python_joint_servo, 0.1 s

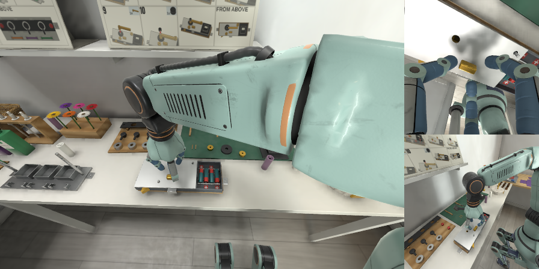R joints -50 4 94 -9 73 145, 322 321 93, -3 1 -100, -5 -100 -1, 45, tips 0 -32 147, 26 15 147, -26 15 147. Torso joints 22. Base. Head 3 45. Camera 103 214 468, 70 3 -71, 5 -100 0
arm.servo_j([-0.874, 0.075, 1.646, -0.162, 1.275, 2.531])
arm.gripper.move(0.045)
arm.move_thumb(0.000, -0.032, 0.147)
arm.move_index(0.026, 0.015, 0.147)
arm.move_middle(-0.026, 0.015, 0.147)
torso.move(0.022)
base.move(0.000, 0.000, 0.000)
head.move(0.046, 0.791)

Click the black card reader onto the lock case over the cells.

arm.servo_j([-0.806, 0.045, 1.660, -0.163, 1.279, 2.541])
arm.gripper.move(0.064)
arm.move_thumb(0.000, -0.040, 0.147)
arm.move_index(0.035, 0.020, 0.147)
arm.move_middle(-0.035, 0.020, 0.147)
